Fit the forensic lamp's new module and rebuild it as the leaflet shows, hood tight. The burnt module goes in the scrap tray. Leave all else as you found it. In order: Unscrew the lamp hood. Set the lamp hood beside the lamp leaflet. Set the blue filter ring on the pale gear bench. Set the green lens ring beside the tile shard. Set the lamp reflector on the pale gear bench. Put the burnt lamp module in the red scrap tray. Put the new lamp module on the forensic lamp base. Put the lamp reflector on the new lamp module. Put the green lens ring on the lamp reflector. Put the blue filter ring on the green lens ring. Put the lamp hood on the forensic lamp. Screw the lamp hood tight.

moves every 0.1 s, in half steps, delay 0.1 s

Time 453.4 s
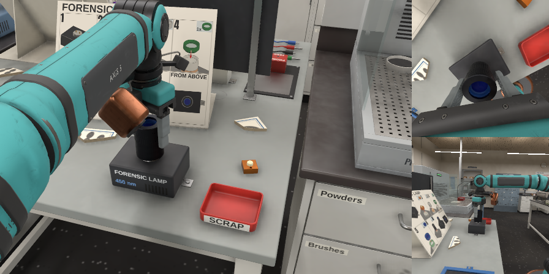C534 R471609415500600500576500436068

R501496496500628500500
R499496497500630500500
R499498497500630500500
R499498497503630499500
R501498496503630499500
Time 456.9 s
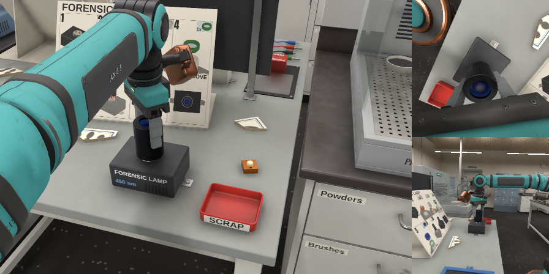C534 R471609416500600500441500581057

R500498493498368499500
R500498493498370499500
R500498493500370500500
R502498494500370500500
R502498494500368500500
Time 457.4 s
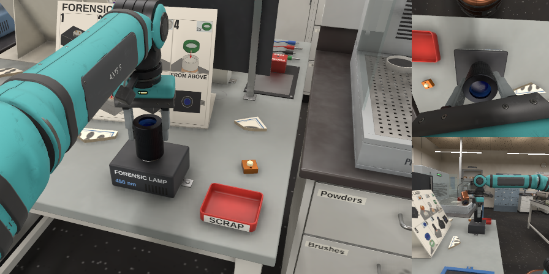C534 R470609416500600500400500492057

R502498494500368500500
R502498494500368500500
R502498494500368500500
R502498494498368499500
R502498494498368499500
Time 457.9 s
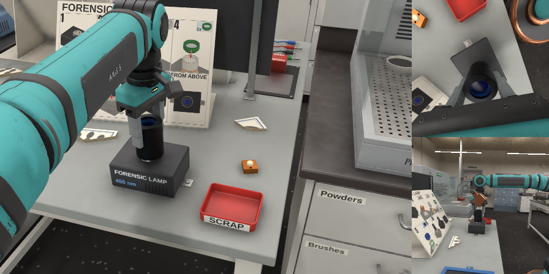C534 R470608416500600500456500410057

R502498494500370500500
R502498494500370500500
R503498495500370500500
R503500495500376500500
R503500495500414500500
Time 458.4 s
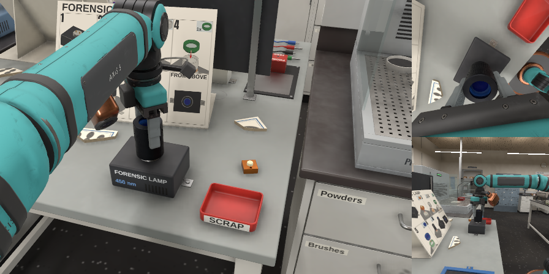C534 R470608415500600500554500416057

R503500495500458500500
hold
hold
hold
R502500497500498500511
